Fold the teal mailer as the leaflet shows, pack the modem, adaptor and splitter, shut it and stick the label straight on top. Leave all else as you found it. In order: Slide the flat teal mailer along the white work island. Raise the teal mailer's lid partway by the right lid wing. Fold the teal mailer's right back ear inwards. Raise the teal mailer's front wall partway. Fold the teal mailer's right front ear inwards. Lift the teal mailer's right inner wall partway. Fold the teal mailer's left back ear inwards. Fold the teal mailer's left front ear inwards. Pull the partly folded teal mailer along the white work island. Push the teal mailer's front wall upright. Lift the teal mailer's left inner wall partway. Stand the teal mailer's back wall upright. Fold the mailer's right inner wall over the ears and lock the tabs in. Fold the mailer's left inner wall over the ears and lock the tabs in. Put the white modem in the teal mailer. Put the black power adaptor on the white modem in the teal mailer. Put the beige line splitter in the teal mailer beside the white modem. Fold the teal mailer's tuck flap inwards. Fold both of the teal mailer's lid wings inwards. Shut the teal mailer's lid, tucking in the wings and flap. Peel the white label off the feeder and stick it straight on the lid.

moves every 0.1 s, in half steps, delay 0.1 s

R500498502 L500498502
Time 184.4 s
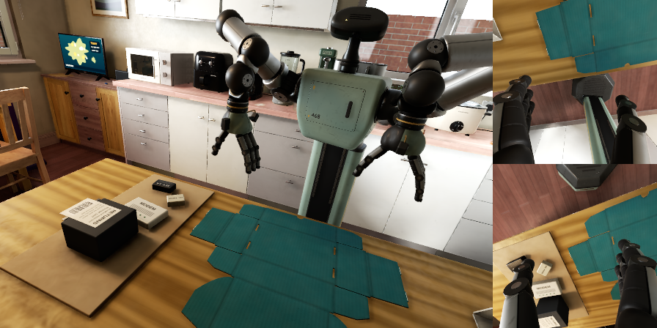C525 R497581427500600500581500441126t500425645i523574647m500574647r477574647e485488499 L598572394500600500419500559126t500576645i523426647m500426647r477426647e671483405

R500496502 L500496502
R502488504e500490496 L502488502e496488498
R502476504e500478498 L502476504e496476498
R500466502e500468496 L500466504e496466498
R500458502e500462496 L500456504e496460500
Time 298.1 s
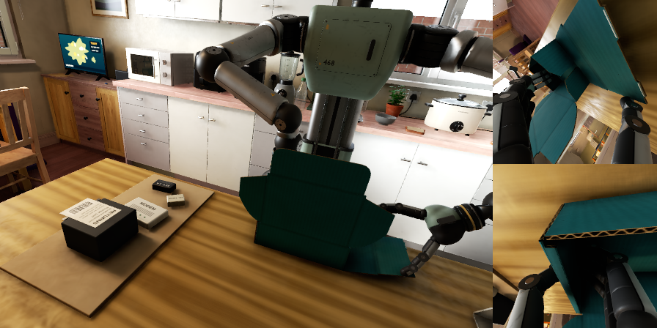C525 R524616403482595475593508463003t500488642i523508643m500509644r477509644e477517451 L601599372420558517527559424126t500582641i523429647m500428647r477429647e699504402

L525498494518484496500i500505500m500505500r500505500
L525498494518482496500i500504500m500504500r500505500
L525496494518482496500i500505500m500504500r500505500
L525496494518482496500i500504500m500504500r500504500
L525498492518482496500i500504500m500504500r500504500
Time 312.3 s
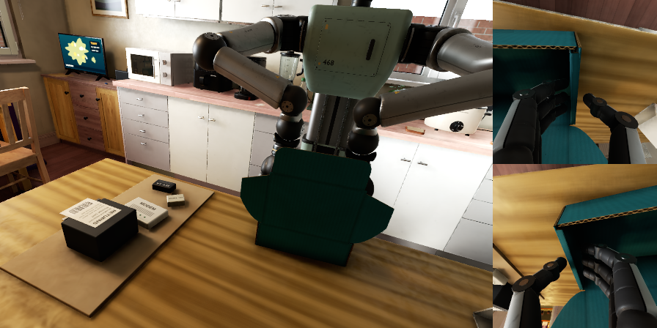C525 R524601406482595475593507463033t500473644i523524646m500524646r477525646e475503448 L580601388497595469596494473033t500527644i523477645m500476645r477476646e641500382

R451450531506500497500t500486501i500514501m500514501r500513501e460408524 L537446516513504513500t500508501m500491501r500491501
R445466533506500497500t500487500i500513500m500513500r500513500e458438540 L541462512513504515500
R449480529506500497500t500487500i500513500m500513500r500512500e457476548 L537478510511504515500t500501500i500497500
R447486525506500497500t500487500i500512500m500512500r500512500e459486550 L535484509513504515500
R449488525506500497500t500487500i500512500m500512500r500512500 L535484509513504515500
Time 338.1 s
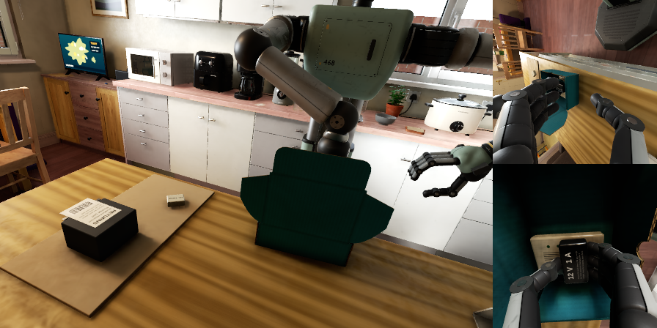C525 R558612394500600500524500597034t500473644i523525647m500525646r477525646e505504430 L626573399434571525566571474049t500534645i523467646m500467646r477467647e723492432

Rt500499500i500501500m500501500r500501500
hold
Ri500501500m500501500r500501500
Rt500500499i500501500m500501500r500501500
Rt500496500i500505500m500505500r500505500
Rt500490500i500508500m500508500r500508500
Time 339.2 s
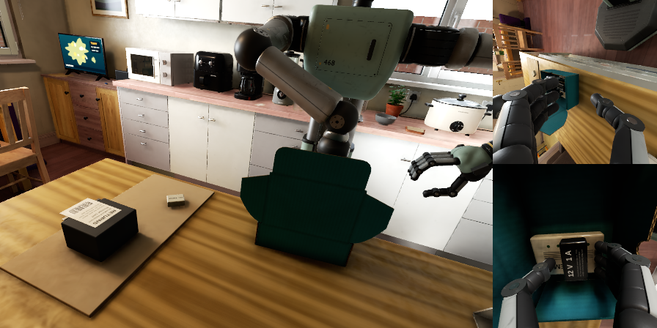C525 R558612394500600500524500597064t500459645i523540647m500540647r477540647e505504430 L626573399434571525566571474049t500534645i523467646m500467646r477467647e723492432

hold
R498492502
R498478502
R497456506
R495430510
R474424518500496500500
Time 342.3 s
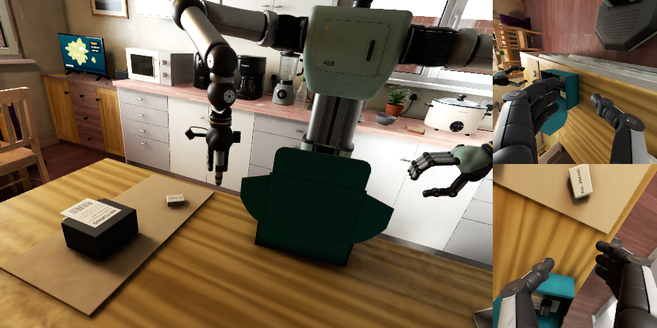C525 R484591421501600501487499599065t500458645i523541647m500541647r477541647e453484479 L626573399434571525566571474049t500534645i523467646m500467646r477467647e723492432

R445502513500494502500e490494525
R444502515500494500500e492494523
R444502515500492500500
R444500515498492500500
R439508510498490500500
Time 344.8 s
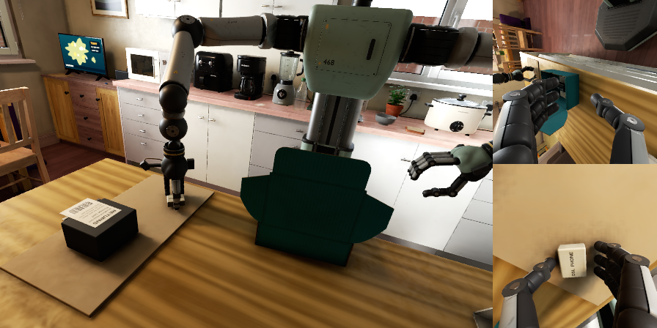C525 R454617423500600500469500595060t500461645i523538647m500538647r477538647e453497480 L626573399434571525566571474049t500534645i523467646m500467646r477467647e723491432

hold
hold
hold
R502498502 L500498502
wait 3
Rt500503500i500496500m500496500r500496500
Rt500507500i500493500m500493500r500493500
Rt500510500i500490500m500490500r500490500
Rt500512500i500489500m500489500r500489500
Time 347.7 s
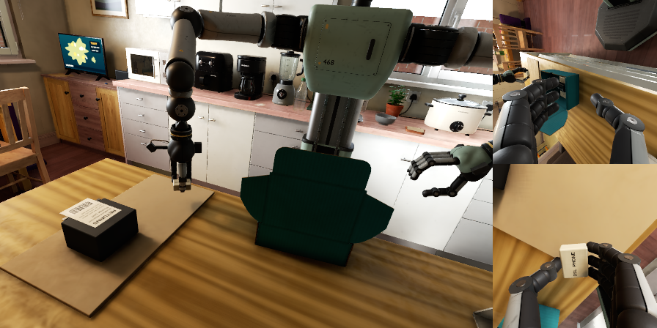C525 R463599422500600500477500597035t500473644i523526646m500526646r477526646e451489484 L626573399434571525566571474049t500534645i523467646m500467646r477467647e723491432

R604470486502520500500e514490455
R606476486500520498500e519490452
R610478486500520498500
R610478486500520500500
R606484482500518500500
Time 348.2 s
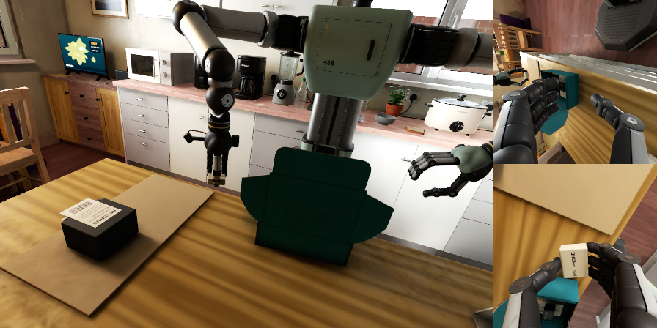C525 R492592418500600500495500600035t500473644i523526646m500526646r477526646e457488470 L626573399434571525566571474049t500534645i523467646m500467646r477467647e723492432

R605488476500518498500
R606496468500520498500e554508421
R602502463500520500500e564508420
R602506462500518500500e572512420
R596508461500518498500 Le498500496
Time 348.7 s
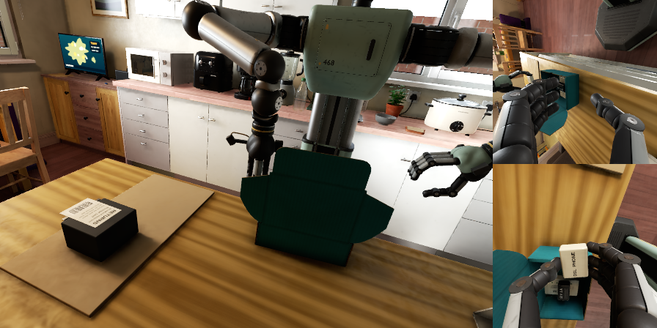C525 R521591409500600500513500599035t500473644i523526646m500526646r477526646e472490449 L626573399434571525566571474049t500534645i523467646m500467646r477467647e723491432

R576520463500516498500
R553538471500510500500
R526556476498506500500
R507574487
R498578496
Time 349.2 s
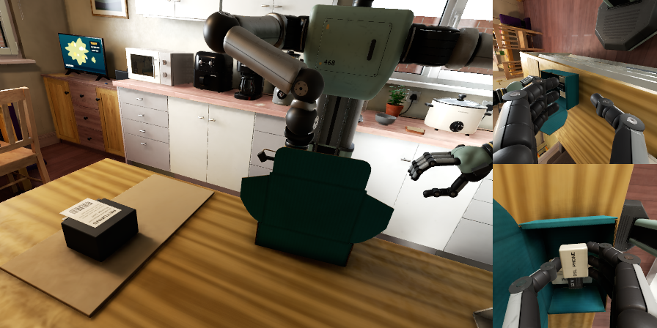C525 R537602399500600501524499597035t500473644i523526646m500526646r477526646e485500439 L627573399434571525566571474049t500534645i523467646m500467646r477467647e723491432

R498570500
R500556502e514530497
R500540502e512520497
R500522502e508514499
R498510504e504506498
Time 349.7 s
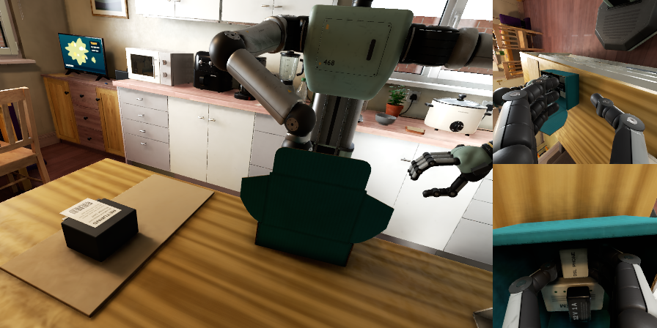C525 R537618399500600501524499597035t500473644i523526646m500526646r477526646e488508439 L627573399434571525566571474049t500534645i523467646m500467646r477467647e723491432

R498502504
hold
hold
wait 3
R498500504
hold
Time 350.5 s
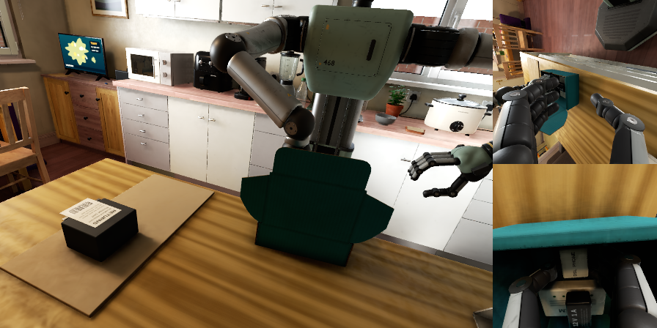C525 R537619399500600500524500597035t500473644i523526646m500526646r477526646e488508439 L627573399434571525566571474049t500534645i523467646m500467646r477467647e723492432

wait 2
Rt500510498i500494499m500494499r500494499
Rt500501500i500499500m500499500r500499500
Rt500499500i500501500m500501500r500501500
hold
Rt500500499i500501500m500501500r500501500
Rt500500499i500501500m500501500r500501500
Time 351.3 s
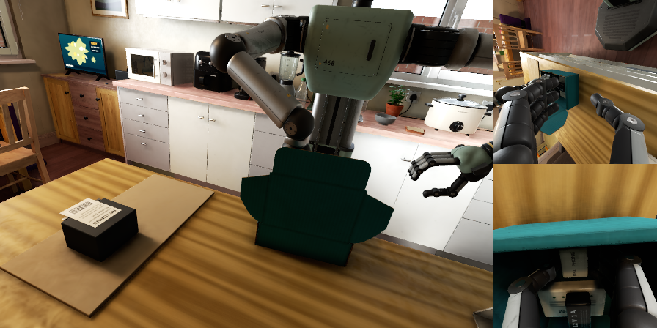C525 R537619399500600500524500597039t500470644i523527647m500527646r477527647e488508439 L626573399434571525566571474049t500534645i523467646m500467646r477467647e723492432

Rt500496500i500505500m500505500r500505500
Rt500493500i500506500m500506500r500506500
Rt500494501
Rt500497501i500503500m500503500r500503500
hold
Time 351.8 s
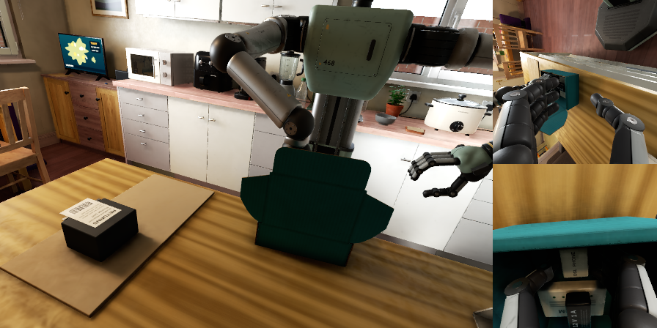C525 R537619399500600500524500597051t500464645i523533647m500533646r477533647e488508439 L626573399434571525566571474049t500534645i523467646m500467646r477467647e723492432

hold
R498490502
R498474502
R500448504
R499416506
R499406506
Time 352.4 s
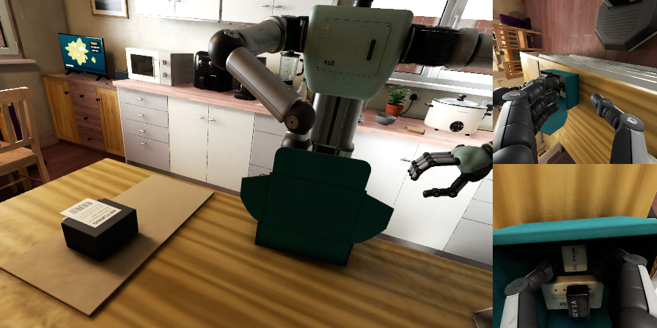C525 R537611399500600500524500597051t500464645i523534647m500534646r477534647e485502439 L626573399434571525566571474049t500534645i523467646m500467646r477467647e723492432

R499420508
R499448506
R500476504
R500494502
hold
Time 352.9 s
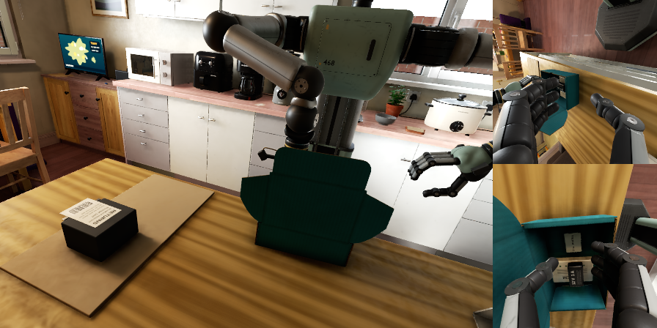C525 R537596400500600500524500597051t500464645i523534647m500534646r477534647e483495440 L627573399434571525566571474049t500534645i523467646m500467646r477467647e723492432

hold
R504502520t500497500i500504500m500504500r500504500 L494496497504498502500
R508504539t500493500i500507500m500507500r500507500 L487494489512494503500
R511504555t500490500i500510500m500510500r500510500 L478492478520490506500
R510504561t500488500i500511500m500511500r500511500 L471490469525488508500
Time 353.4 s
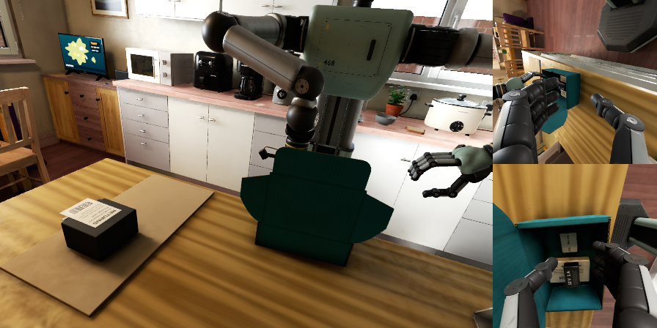C525 R538596405500600500524500597060t500461645i523538647m500538646r477538647e481496442 L625572397432568528565573481049t500534645i523467646m500467646r477467647e721492428

R507504549t500488500i500511500m500511500r500511500 L467490463529484511500
R505502529t500489500i500510500m500510500r500510500e498500502 L466490461531482511500
R503500512e502498498 L465490463531484511500
Re502498498 L465488463533484511500
L465488463533482511500
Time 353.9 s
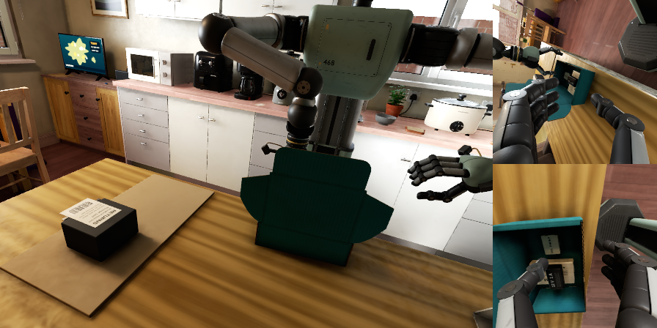C525 R540597414500600500524500597088t500447645i523552647m500552647r477552647e480497443 L616570387422551535558580512049t500534645i523467646m500467646r477467647e714495417

R498500504 L465488463531482511500
R498510504 L465490465531482511500
R498518504 L465488465531482511500
R500532502 L465488465531484511500
R500544502 L465488463531482513500
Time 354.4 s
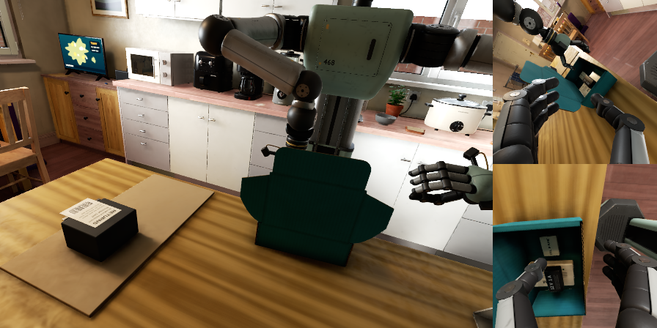C525 R540600414500600500524500597090t500445645i523553647m500553647r477553647e480499443 L606566376412532534546576546049t500534645i523467646m500467646r477467647e708501410

R500550502 L465490463533482513500
R500548502 L463488464531482511500
R500542504 L461488468529484511500
R500534502 L458490476527486509500
R498524504 L445492489520490506500e475528486
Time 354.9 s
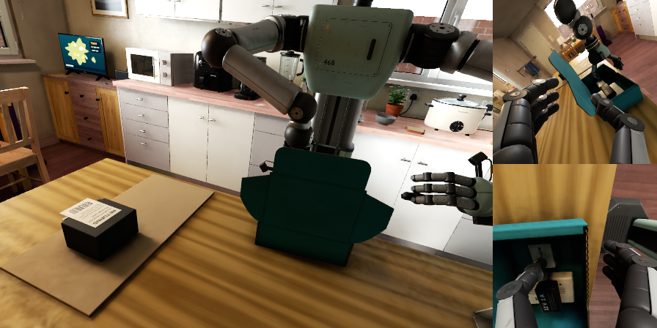C525 R540613414500600500524500597090t500445645i523553647m500553647r477553647e483507443 L596563365405513527529562573049t500534645i523467646m500467646r477467647e702511408

R498516504 L434494502510492503500e472522481
R498516504 L424496513504496502500e470522481
R498516504 L422500519e468522481
L422500517e466520481
L426500517e466516481
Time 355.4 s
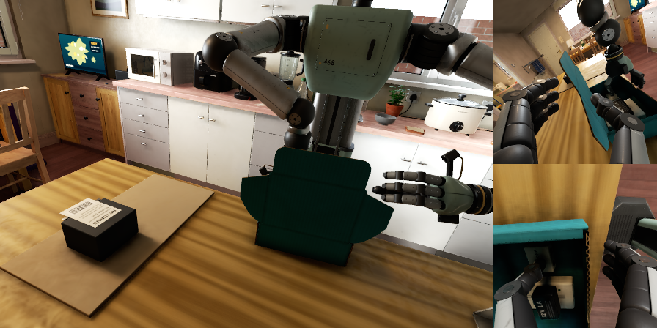C525 R540615414499600497524503597090t500445645i523553647m500553647r477553647e482508443 L577562367403508524525557578049t500534645i523467646m500467646r477467647e694517403

Rt500501501 L444500515
L465498509
L484498504
L494498503
hold
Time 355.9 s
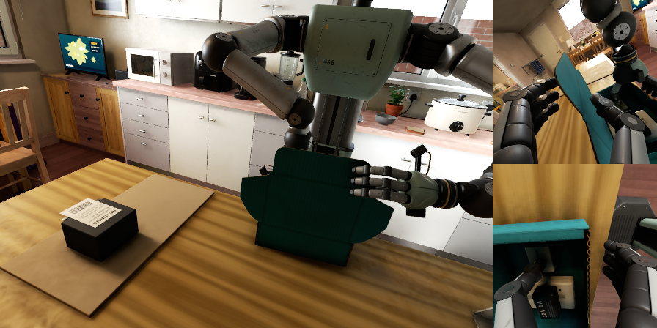C525 R540615413499600496524504597090t500445645i523553647m500553647r477553647e482508443 L566563369403509524525557578049t500534645i523467646m500467646r477467647e690519401

hold
L498498500492500501500
L498500500484502504500
L498500500475502506500
L498502500469502507500
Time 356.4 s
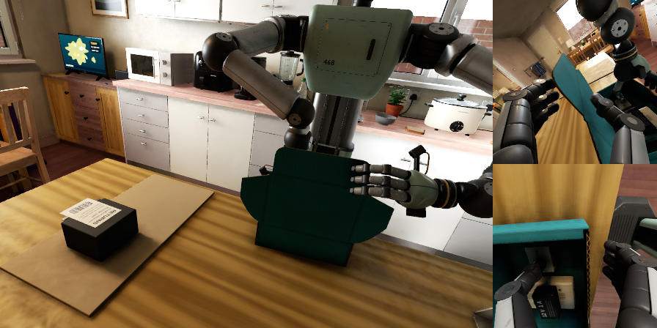C525 R540615413499600496524504597090t500445645i523553647m500553647r477553647e482508443 L566563369403509524523567571049t500534645i523467646m500467646r477467647e690518400

L498500500465502509500
L498500502465502509500
L499500506465500507500
L501498510463498507500
Rt500501502 L503498512463498507500
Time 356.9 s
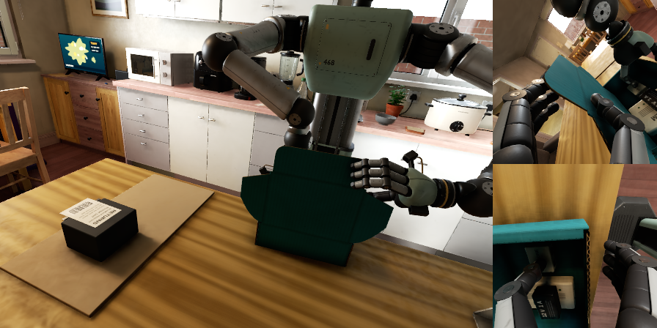C525 R540615413499600496524504597090t500445645i523553647m500553647r477553647e482508443 L566563370403509521518588544050t500535645i523466646m500467646r477467647e691517401

L503498512465496507500
L503500510463496507500
L503502510463498507500i500502500e506492501
L503504510461496506500
L503508508461494504500
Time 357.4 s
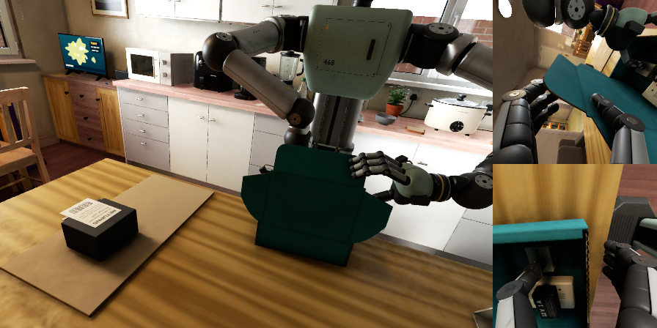C525 R540615414499600496524504597090t500445645i523553647m500553647r477553647e482508443 L567563374402508515510599513050t500535645i523465646m500467646r477467647e694515402

L505510509464494503500i500503500
Rt500501500 L507514511464492503500
L507518511462488502500i500504500
L507522509462486500500i500505500
Rt500502500 L507528509466486499500t500503501i500507500
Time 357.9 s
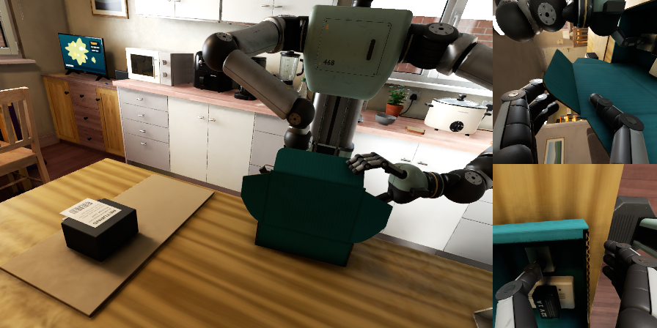C525 R540615413499600496524504597090t500445645i523553647m500553647r477553647e482508443 L569566376400508504507598480047t500532644i523463647m500467646r477467647e698516405

L505536509472488497500i500508500
L501546508478492498500t500504501i500510499
Rt500502501 L495548508482498498500
L491540513484500498500t500501500i500512499e483516492
L490532521484500498500i500511499
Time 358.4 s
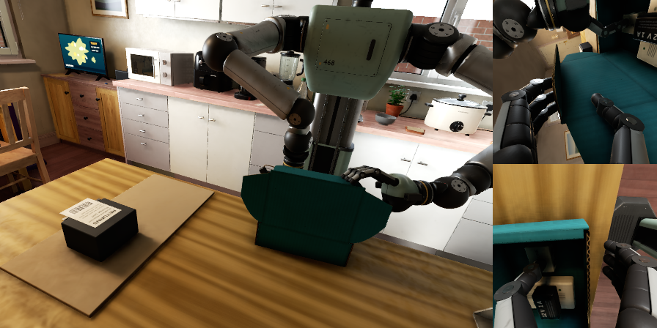C525 R540615413499600496524504597090t500445644i523553647m500553647r477553647e482508443 L569575378400508497508592461052t500535645i523466647m500465647r477466647e696521406

L492532523488500497500i500510499
L496536522t500499500r500504500
Rt500502502 L499536514i500506499m500503500r500506500
L500532504500500498500r500509499
L498520500i500497500m500504500r500510499
